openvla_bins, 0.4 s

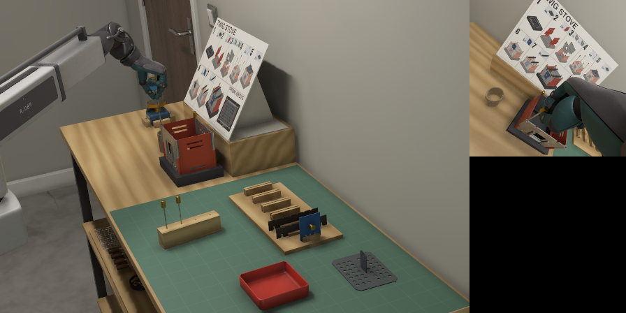R -236 -185 2333, 9 91 40, 93 -22 30, 0, tips 16 40 122, 24 61 123, 6 48 122, -8 30 67, -17 31 60. Base. Camera 964, -9 -91 -39

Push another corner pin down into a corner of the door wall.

132 169 143 128 128 128 0 128 130 127 128 128 128 127 127 127 129 128 129 128 128 130 128 128 128
